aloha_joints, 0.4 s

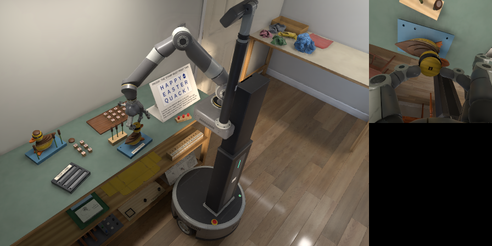R joints -37 40 15 101 -25 55 112, 396 398 994, -11 -6 -99, 34 -94 2, 39, tips 0 -32 158, 30 105 172, 0 30 160, -30 95 176. Torso joints 887. Base. Camera -641 1210 2202, 47 -58 -67, -73 -68 8
[-0.638, 0.703, 0.269, 1.771, -0.429, 0.954, 1.956, 0.25, 0.000, -0.032, 0.158, 0.030, 0.105, 0.172, 0.000, 0.030, 0.160, -0.030, 0.095, 0.176, 0.887, 0.000, 0.000, 0.000]

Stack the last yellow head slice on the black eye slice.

[-0.639, 0.709, 0.267, 1.770, -0.429, 0.948, 1.958, 0.16, 0.000, -0.025, 0.155, 0.030, 0.108, 0.170, 0.000, 0.018, 0.155, -0.030, 0.095, 0.176, 0.886, 0.000, 0.000, 0.000]
